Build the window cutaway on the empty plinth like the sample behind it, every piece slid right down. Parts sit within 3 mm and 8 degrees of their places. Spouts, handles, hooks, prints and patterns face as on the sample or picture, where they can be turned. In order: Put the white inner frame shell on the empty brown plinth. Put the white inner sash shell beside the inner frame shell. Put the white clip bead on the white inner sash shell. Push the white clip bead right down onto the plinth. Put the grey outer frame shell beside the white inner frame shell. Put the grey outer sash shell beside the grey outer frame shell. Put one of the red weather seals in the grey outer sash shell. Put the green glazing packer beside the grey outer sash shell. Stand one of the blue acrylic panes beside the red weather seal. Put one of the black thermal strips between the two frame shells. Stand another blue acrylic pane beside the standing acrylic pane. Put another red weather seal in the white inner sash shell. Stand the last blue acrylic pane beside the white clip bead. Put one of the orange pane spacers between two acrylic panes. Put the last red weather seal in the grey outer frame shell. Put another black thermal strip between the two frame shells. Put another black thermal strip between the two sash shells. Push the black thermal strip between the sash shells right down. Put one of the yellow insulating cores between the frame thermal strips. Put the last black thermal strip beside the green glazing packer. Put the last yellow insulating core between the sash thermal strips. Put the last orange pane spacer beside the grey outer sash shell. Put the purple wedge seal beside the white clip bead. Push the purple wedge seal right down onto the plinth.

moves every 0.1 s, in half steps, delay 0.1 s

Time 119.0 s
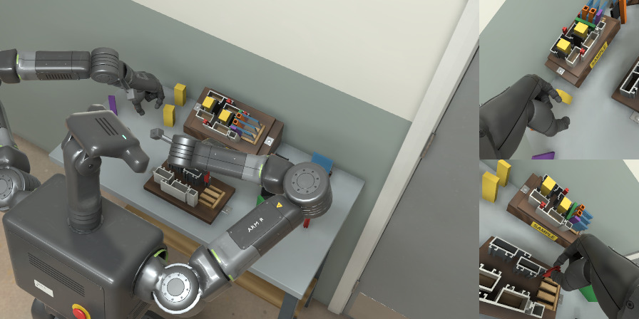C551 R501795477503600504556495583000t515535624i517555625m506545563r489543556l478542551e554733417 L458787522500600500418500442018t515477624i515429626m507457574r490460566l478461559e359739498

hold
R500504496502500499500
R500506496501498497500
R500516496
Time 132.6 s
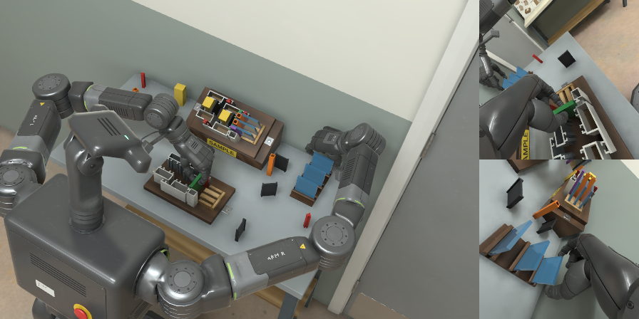C551 R581800496517594529413500550040t515507625i515582625m506543574r490540566l478539560e568758401 L494801472505600498411505546003t516467623i516442625m507455563r490458556l478458551e398767509

Rt500504500i500495500 L497474499i499496501m500503504r500503503l500501504
L497488499t500501501m500501507r500501506l500501503
Rt500511500i500489499m500500497r500501498l501500498 Lm500500504l501502503
Rt501518498i502483497r500500497 Li500499500m500500503r500500503l501501504
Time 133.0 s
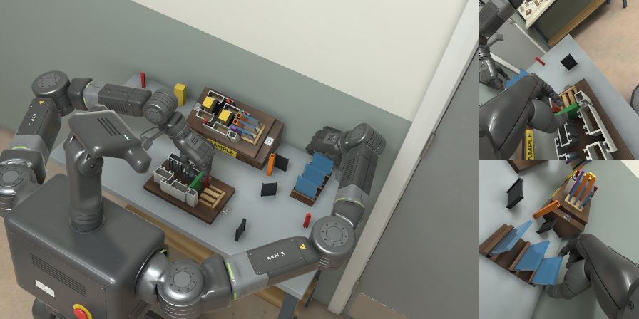C551 R581800496517594529413500550038t515508625i515580625m506544574r490540565l478540559e568758401 L494797472505600498411505546006t515469624i515439626m507457569r490460562l478460555e398765509

Rt501519498i502482497m500500497l501500497 Lm499500502r500500502l501501504
Rt501520498i502481497m500500497r500500497 Lr500500502
Rt501520498m500500497r500500497l501500498 Lm500500502r500500502l500500502
Rm500500497l501500498 Lm500500502r500500502
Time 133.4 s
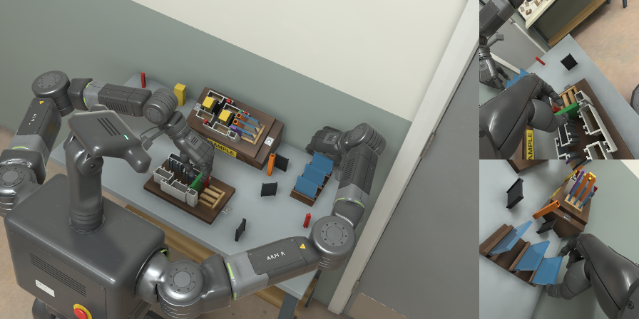C551 R581801496517594529413500550037t515509624i515579625m506544569r490540561l479540556e568758401 L494797472505600498411505546006t515469625i516438626m506457571r491460564l479461559e398765509

Rm500500497r500501497l500500498 Lm500500502
Lm500500502
R497492499t502520498m500500497r500501497l500500498 L496496500t500502500i500498500
R497474499 L481490508500494500500t500508500i500492500m500499502
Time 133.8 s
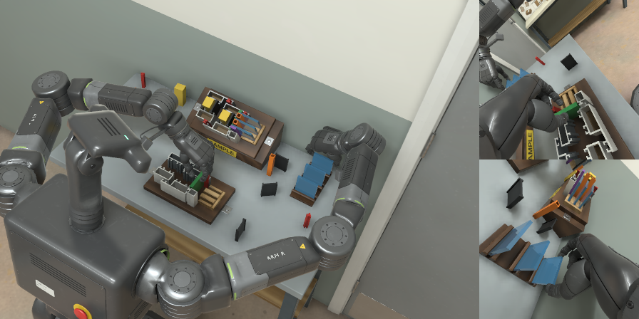C551 R581800496517594529413500550037t515509624i515579625m506544566r490541559l479540554e568758401 L494797472505600498411505546006t515469625i516438626m506457573r491460565l479461560e398765509

R495450498m500500497r500501498l500501498 L462484518500486500500t500513500i500487500
R481424495e498464494 L433484532500476500500t500517500i499483500
R463410489e500456485 L412490543500470500500t500516500i499484500
R438412480m500501499r500501499l500501499 L399494550501464502500
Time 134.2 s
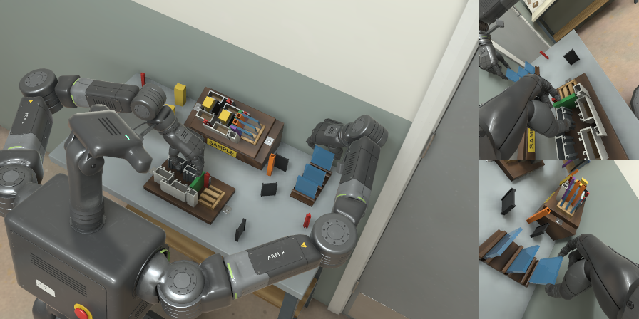C551 R578788495517594530413500550037t515509624i515579625m506544563r490542557l478541552e568752399 L483795478505600499406505533033t515486625i515420626m506456574r491460565l479461560e385764508

R418428473 L398496551499464503500e382490475
R403446469 L398496551499462503500
R396456467 L396496551501462502500
R391466467 L396498551501462502500
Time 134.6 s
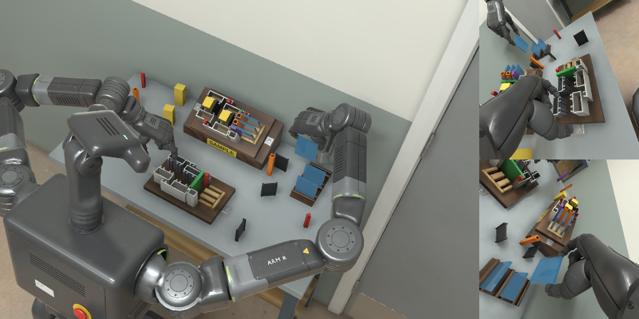C551 R560776489517594529413500550038t515509624i515579625m506545563r490542556l478541551e570747391 L463795488504600500400504508041t515491625i515415626m506456574r491460565l479461560e361762502

R391474467e503482471 L396498551499464503500
R389482466e501478476 L396500553499464503500
R388486464 L398500551500464504500
R390492463 L399502550500464504500
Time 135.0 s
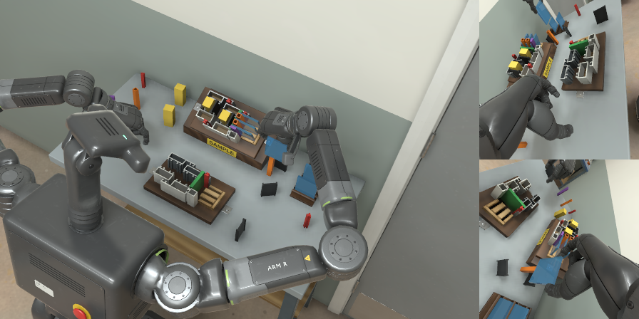C551 R539773483518594529413500550038t515509624i515579625m506545563r490542556l478541551e570743386 L442795499503600500401503483041t515491625i515415626m506456574r491460565l479461560e341761489

R391498465 L398500552499462503500
R389504466 L398502552501462502500
R389510466e495482509 L398502551501464502500
R395520465e494480511 L401506549499464503500
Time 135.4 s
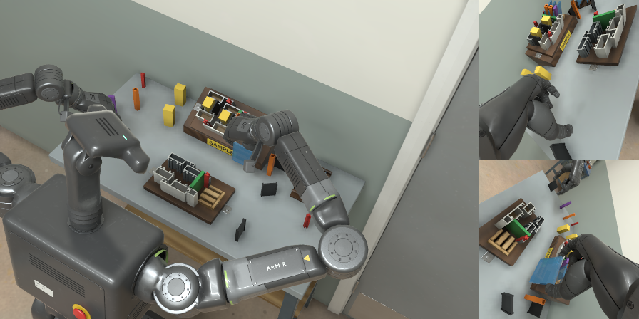C551 R517773476517594529413500550038t515509624i515579625m506545563r490542556l478541551e569740387 L422796509501600500409501459041t515491625i515415626m506456574r491460565l479461560e327759474

R405530470e492482518 L407508547499466503500
R433540478e496494517 L430516535499474503500
R464540487 L457522522501484502500
R489530494 L482518509501492502500
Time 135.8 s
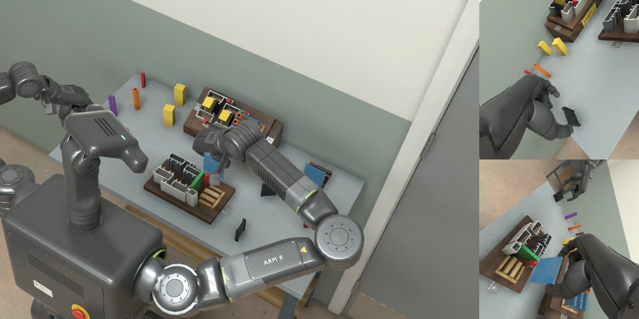C551 R503781472517594529413500550038t515509624i515579625m506545563r490542556l478541551e568738390 L407799517500600500418500443041t515491625i515415626m506456574r491460565l479461560e321758464

R498512496501498502500
hold
hold
R502498499
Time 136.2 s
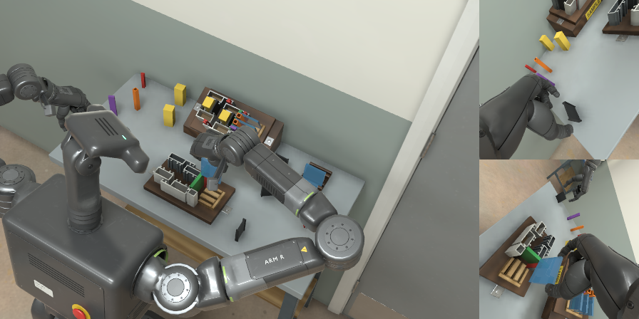C551 R502782472517594530413500549038t515509624i515579625m506545563r490542556l478541551e568739390 L407800517500600500419500442041t515491625i515415626m506456575r491460565l479461560e321758463

hold
hold
R501498497 L505496496
hold
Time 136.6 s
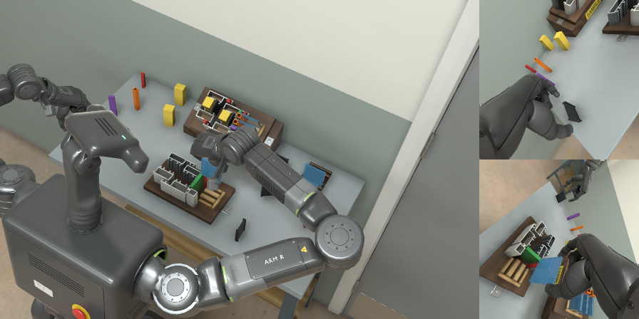C551 R502782472516594530413500549038t515509624i515579625m506545563r490542556l478541551e568739390 L407800517500600500419500442041t515491625i515415626m506456575r491460565l479461560e321758463

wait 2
R501500497
R503502497
R503504497
R501506497
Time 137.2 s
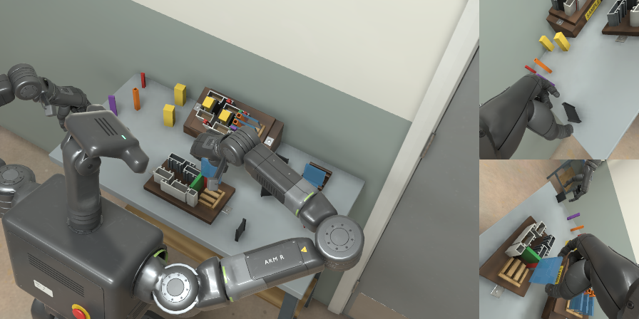C551 R503783472517594530413500549038t515509624i515579625m506545563r490542556l478541551e569740390 L407800517500600500419500442041t515491625i515415626m506456575r491460565l479461560e321758463

R502506499
R504506498
R504516500
R502528499
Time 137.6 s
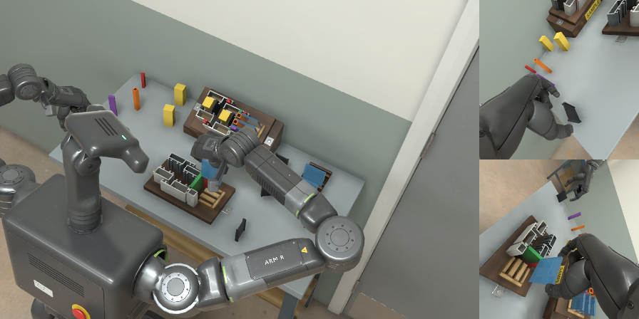C551 R503784472516594530413500549038t515509624i515579625m506545563r490542556l478541551e569741390 L407800517500600500419500442041t515491625i515415626m506456574r491460565l479461560e321758463

R499534498
R499532498
R502528499
R502528499e501504502
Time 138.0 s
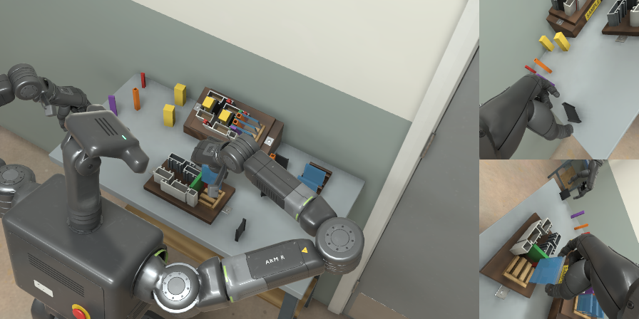C551 R503791472516594530413500549038t515509624i515579625m506545563r490542556l478541551e569744391 L407800517500600500419500442041t515491625i515415626m506456575r491460565l479461560e321758463

R501522497e500500500
R501516497e499504503
R501516497
R501520497
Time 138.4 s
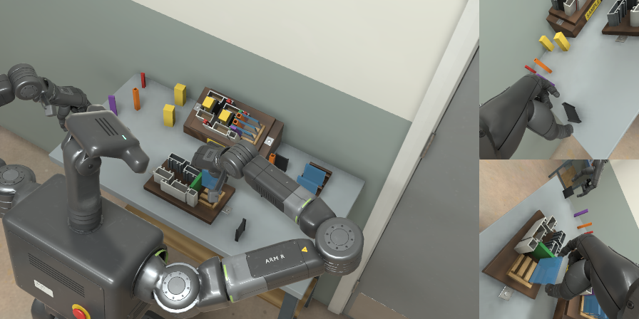C551 R503795472517594530413500549038t515509624i515579625m506545563r490542556l478541551e569744391 L407800517500600500419500442041t515491625i515415626m506456575r491460565l479461560e321757463

R501516497
hold
hold
hold
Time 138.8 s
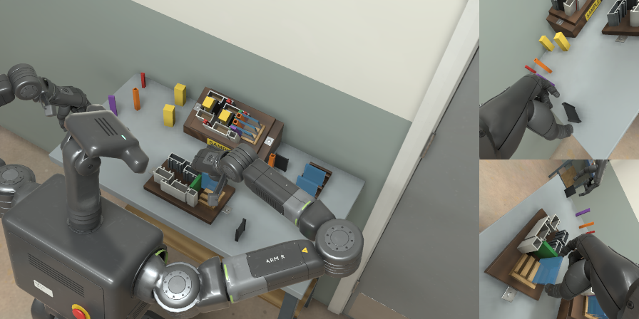C551 R503798472516594530413499549038t515509624i515579625m506545563r490542556l478541551e570746391 L407800517500600500419500442041t515491625i515415626m506456575r491460565l479461560e321757463

R502498499t500517499i502484498
R504498498t500507500i501493500
Rt500499500i500501500
R503496497
R503492497t500498500i500501500
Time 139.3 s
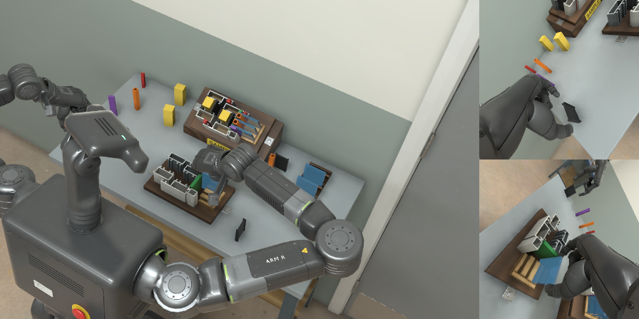C551 R503798472516594530413500549040t515508625i515580625m506545563r490542556l478541551e570746391 L407800517500600500419500442041t515491625i515415626m506456575r491460565l479461560e321758463

R501484497t500498500i500502500
R502472499t500496500i500505500m500500501
R499466498i500507500m500499505r500498503l501499504
R501474497t500499500i500505500m500500506r500498506l500499503
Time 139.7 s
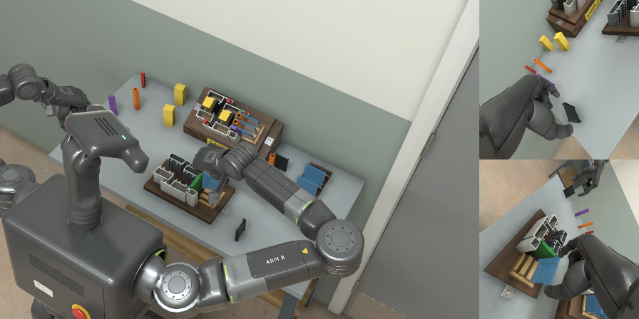C551 R503794472516594530413500549045t515505625i515584625m506545563r490542556l478541551e569744390 L407800517500600500419500442041t515491625i515415626m506456575r491460565l479461560e321757463

Rt500501500m500500506l501498506
Rm500500506
Rm500499505r500500502l501499504
Rt500501500r500500502
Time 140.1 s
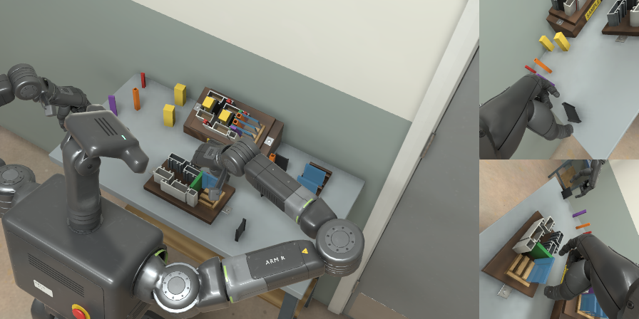C551 R503792472517594530413500549046t515505625i515588625m506544571r490540562l479539557e569744390 L407800517500600500419500442041t515491625i515415626m506456575r491460565l479461560e321758463

Rm500500502r500500502l500500502
Rr500500502
R503500497r500500502
hold
hold
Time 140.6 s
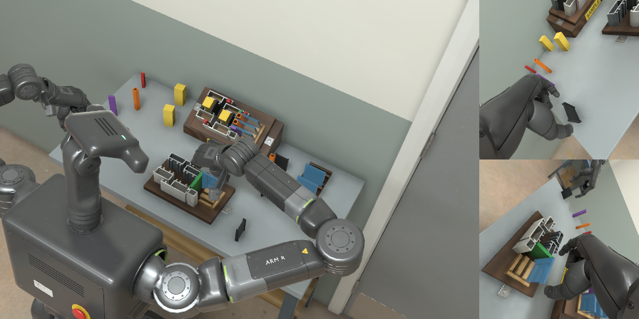C551 R504792472517594530413500549045t515506625i515588625m506544574r490540565l479539560e570744390 L407800517500600500419500442041t515491625i515415626m506456575r491460565l479461560e321758463

hold
R518490501498502501500
R537484506494502502500
R567482511492500506500
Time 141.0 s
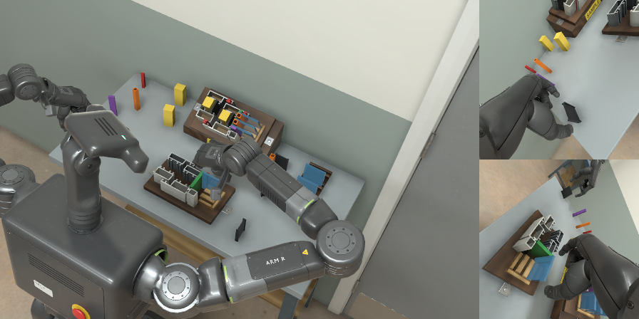C551 R507791472516595528413500550045t515506625i515588625m506544574r490540566l479539560e570744388 L407800517500600500419500442041t515491625i515415626m506456575r491460565l479461560e321757463

R589490516490500506500
R605494520488500507500e507514480
R607498519488500507500
R610498520488500507500
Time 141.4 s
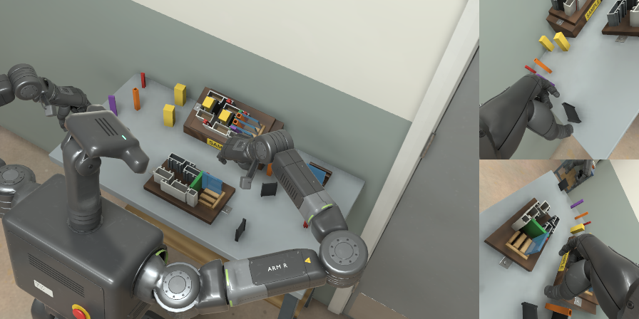C551 R525790476511597521413500550045t515506625i515588625m506544574r490540566l479539560e571747385 L407800517500600500419500442041t515491625i515415626m506456575r491460565l479461560e321758463

R610500520487500505500
R608502521487500505500 L501498497
R608506521487500505500
R605508520488500507500e492502538
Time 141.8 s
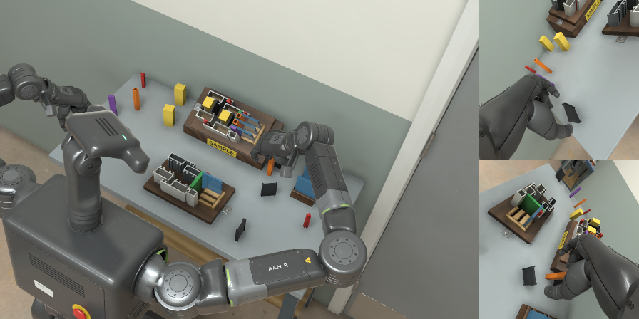C551 R546791480507599512413500550045t515506625i515588625m506544574r490540566l479539560e571750389 L407800517500600500419500442041t515491625i515415626m506456575r491460565l479461560e321758463

R605508520488500507500
R605508520487500505500
R601512519487500505500
R584512515489502505500
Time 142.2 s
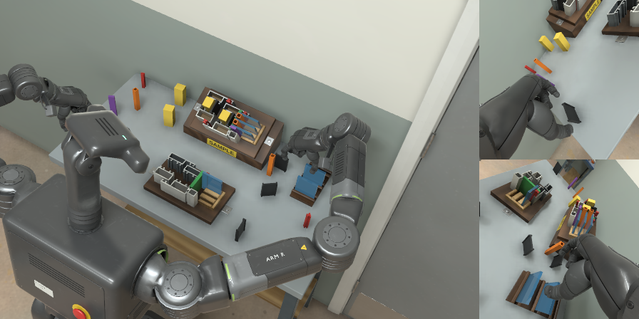C551 R566793484501600503413500549045t515506625i515588625m506544574r490540566l479539560e568751400 L407800517500600500419500442041t515491625i515415626m506456575r491460565l479461560e321758463

R563510511493502503500
R534506503
R513502499
hold
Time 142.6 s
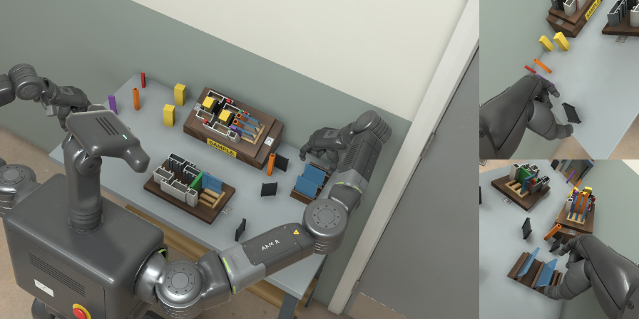C551 R575795485500600500413500550045t515506625i515588625m506544574r490540566l479539560e564753408 L407800517500600500419500442041t515491625i515415626m506456575r491460565l479461560e321758463

hold
hold
L500462500
L500424500
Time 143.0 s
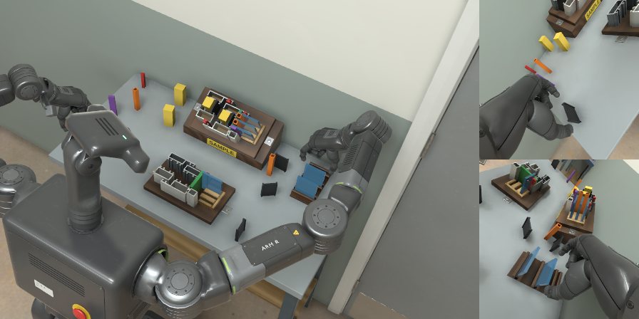C551 R575795485500600500413500550045t515506625i515588625m506544574r490540566l479539560e564753408 L407798517500600500419500442041t515491625i515415626m506456575r491460565l479461560e321758463

L501398497
L500400496
L501400497
L499406498
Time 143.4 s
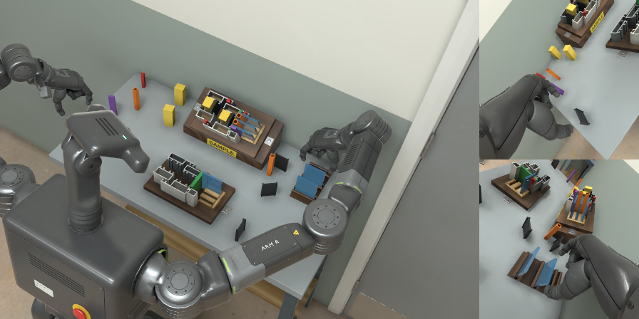C551 R575795485500600500413500550045t515506625i515588625m506544574r490540566l479539560e564752408 L407779517500600500419500442041t515491625i515415626m506456575r491460565l479461560e323758468

L499438498
L499474498
hold
L501498497
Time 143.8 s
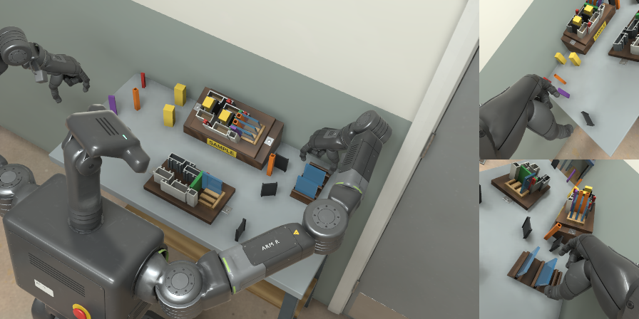C551 R575795485500600500413500550045t515506625i515588625m506544574r490540566l479539560e565753408 L407771517500600500419500442041t515491625i515415626m506456575r491460565l479461560e325757471

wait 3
L501496497
L503494497501502502500
L506494498503502503500
L507494497503502503500
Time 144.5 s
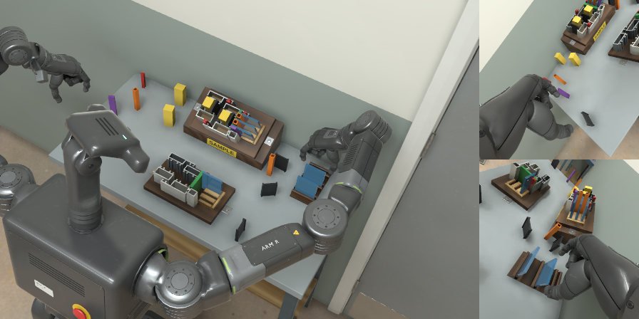C551 R575795485500600500413500550045t515506625i515588625m506544574r490540566l479539560e565752408 L408771517499600500418499442041t515491625i515415626m506456575r491460565l479461560e326757473

L509492496503502503500
L509492496502504504500e511506517
Re499504503 L507494497e515514520
L507496497501502502500e517518519
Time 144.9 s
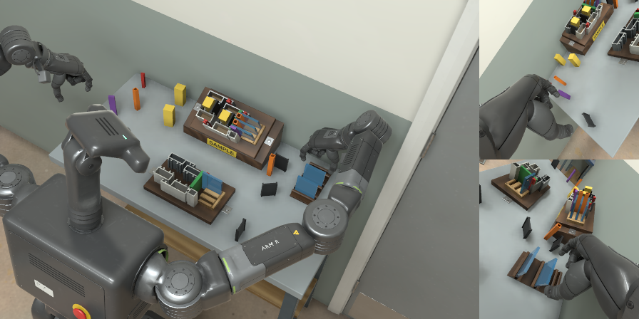C551 R575795485500600500413500550045t515506625i515588625m506544574r490540566l479539560e565753408 L409770517497600502417498444041t515491625i515415626m506456575r491460565l479461560e328758475

Le515522515
R499498498 L503500497500502500500e513526516
L499498498499500498500e512524513
L497500499e508528510
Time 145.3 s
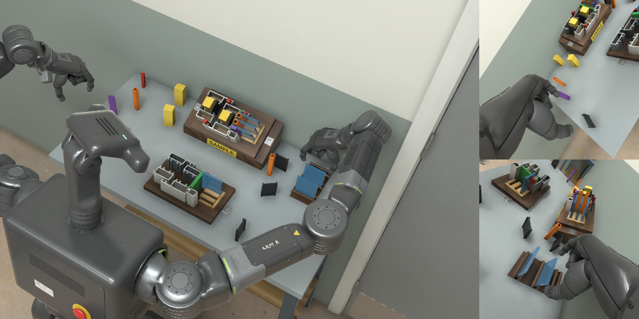C551 R575795485500600500413500550045t515506625i515588625m506544574r490540566l479539560e564753408 L410770517497600502417498445041t515491625i515415626m506456575r491460565l479461560e330762478

L495502498498498496500e507528506
L493502499498498496500e506528504
L490502497498496496500e505526502
L489500500499496498500e505520502
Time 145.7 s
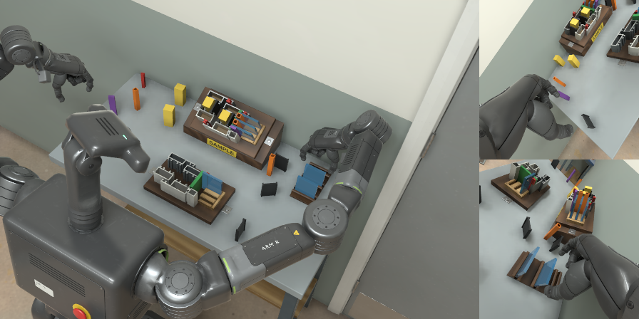C551 R575795485500600500413500550045t515506625i515588625m506544574r490540566l479539560e564753408 L409770517499600501417500444041t515491625i515415626m506456575r491460565l479461560e331768479

L488502498499496498500e502518499
Re497494503 L493502499e501514502
L495502498e502510499
L497498497500500500500
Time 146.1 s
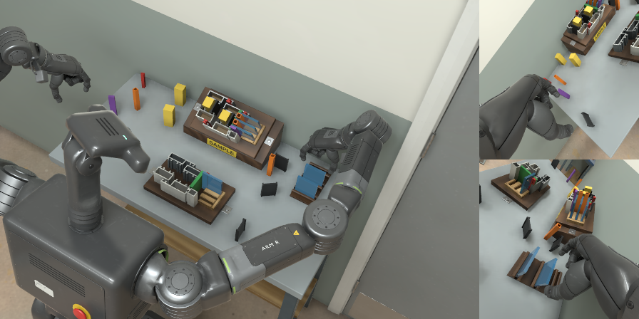C551 R575795485500600500413500550045t515506625i515588625m506544574r490540566l479539560e564752408 L408771517500600500419500442041t515491625i515415626m506456575r491460565l479461560e331770479

hold
hold
hold
hold
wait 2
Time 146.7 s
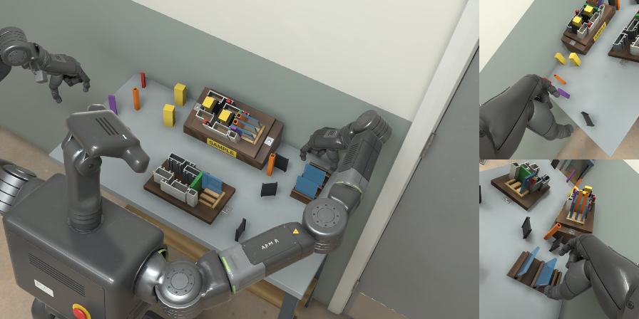C551 R575795485500600500413500550045t515506625i515588625m506544574r490540566l479539560e564752408 L407771517500600500419500442041t515491625i515415626m506456575r491460565l479461560e331771478

L497498497
hold
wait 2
R499484498t500497500i500503500 L501504497
R499474498t500495500i500506500 L501518497
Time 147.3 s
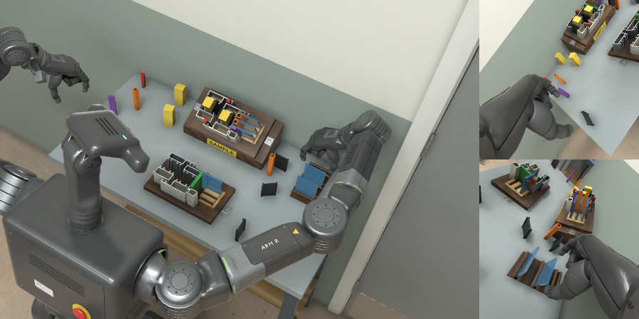C551 R575795485500600500413500550045t515506625i515588625m506544574r490540566l479539560e564752408 L407771517500600500419500442041t515491625i515415626m506456575r491460565l479461560e331771478

R499486498t500495500i500505500 L501552497e514562498
R498512496 L501584497e520598490
R499520498 L499606498500498500500e520612475
L499602498e515596463
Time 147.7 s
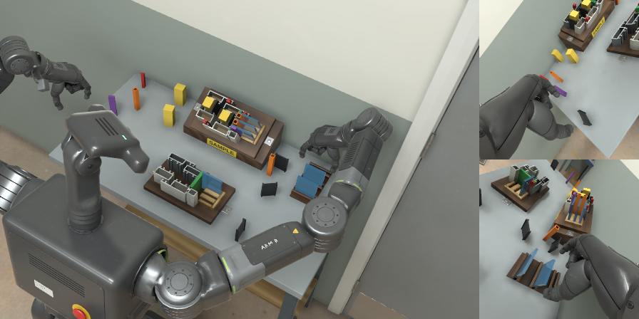C551 R575794485500600500413500550053t515501625i515593625m506544574r490540566l479539560e564752408 L407783517500600500419500442041t515491625i515415626m506456575r491460565l479461560e334787476

L498584496e512574465
L498562496e510550472
L499534498
hold
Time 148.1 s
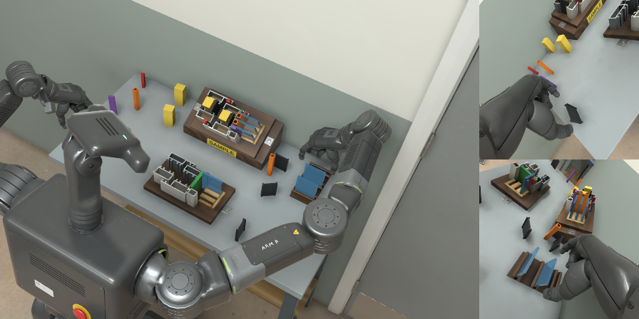C551 R575794485500600500413500550053t515501625i515593625m506544574r490540566l479539560e564752408 L407799517500600500419500441041t515491625i515415626m506456575r491460565l479461560e336799470

hold
hold
hold
L501508497t500495500i500504500
L501518497
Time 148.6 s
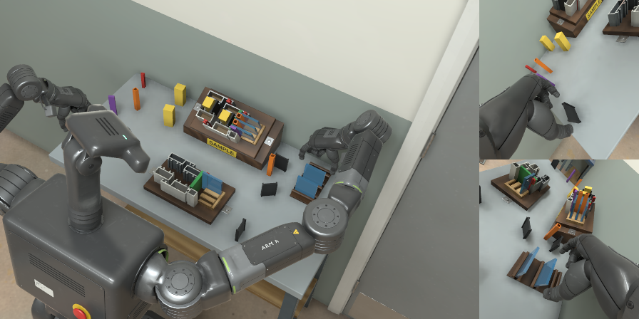C551 R575795485500600500413500550053t515501625i515593625m506544574r490540566l479539560e564752408 L407800517500600500419500441041t515491625i515415626m506456575r491460565l479461560e336799469

L501526497t500495500i500504500
L499524498500502500500t500496500i500505500
L499516498i500505500
Lt500497500i500505500
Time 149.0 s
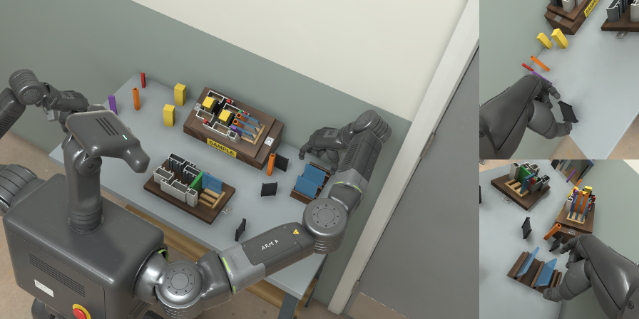C551 R575795485500600500413500550053t515501625i515593625m506544574r490540566l479539560e564752408 L407805517500600500419500442032t515485625i515421626m506456575r491460565l479461560e336802467

Lt500496500i500506500
Lt500496500i500506500
Lt500496500i500506500
Lt500495500i500506500
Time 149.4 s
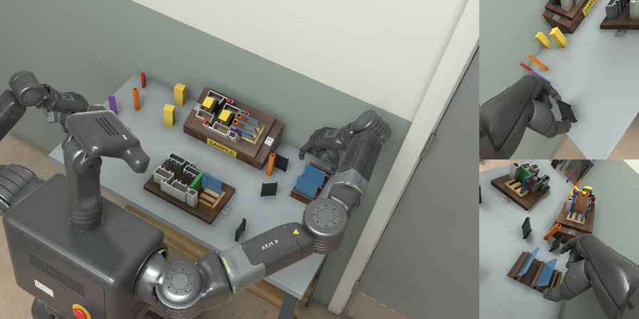C551 R575794485500600500413500550053t515501625i515593625m506544574r490540566l479539560e564752408 L407805517500600500419500442025t515482625i515428626m506456574r491460565l479461560e336802467

Lt500494499i501506499m500500499
Lt501485497i502515496m500500497r499499498l500500498
Lt502476493i504524492r500500497l501500497
L501486497t502474493i503525492m500500497
